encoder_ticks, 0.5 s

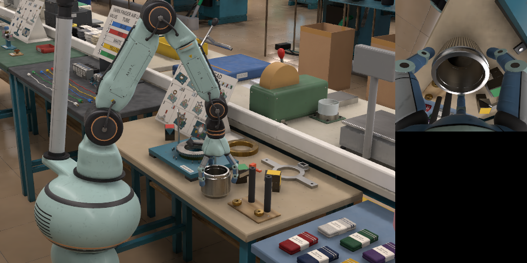R joints 26 16 131 9 25 -40, 299 -159 62, 0 0 -100, 99 10 0, 108, tips 0 -63 147, 53 31 147, -53 31 148. Torso joints 260. Base. Camera -891 -1615 937, 57 74 -35, 79 -61 0
2348,2230,3543,2150,2332,1592,108,0,-63,147,53,31,147,-53,31,148,260,0,0,2048

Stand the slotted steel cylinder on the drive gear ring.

2348,2231,3545,2152,2329,1590,103,0,-58,147,52,30,147,-52,30,147,260,0,0,2048
